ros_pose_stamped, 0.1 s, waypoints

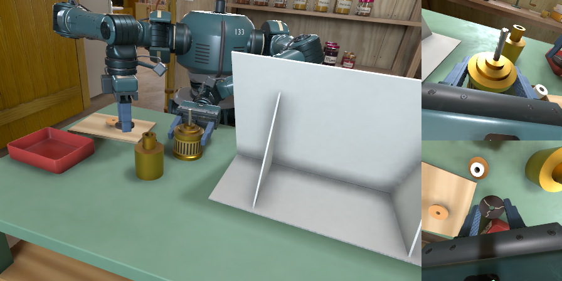R 506 -283 79, 0 -1 -100, 96 28 0, 44. L 522 -132 52, 90 -36 -24, -37 -93 0, 74. Base. Camera 1154 -183 364, -88 15 -45, 13 99 9
right_pose: {position: {x: 0.5059, y: -0.2833, z: 0.0786}, orientation: {x: 0.598, y: 0.801, z: -0.003, w: 0.001}}
right_gripper: {position: 0.0441}
left_pose: {position: {x: 0.5224, y: -0.1316, z: 0.0525}, orientation: {x: 0.774, y: -0.152, z: 0.604, w: 0.116}}
left_gripper: {position: 0.0743}
base: {forward: 0.0000, left: 0.0000, turn_left: 0.000}

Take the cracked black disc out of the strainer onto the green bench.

right_pose: {position: {x: 0.5049, y: -0.2975, z: 0.0438}, orientation: {x: 0.593, y: 0.805, z: -0.001, w: 0.001}}
right_gripper: {position: 0.0426}
left_pose: {position: {x: 0.5222, y: -0.1311, z: 0.0532}, orientation: {x: 0.778, y: -0.144, z: 0.601, w: 0.115}}
left_gripper: {position: 0.0630}
base: {forward: -0.0005, left: 0.0003, turn_left: 0.000}
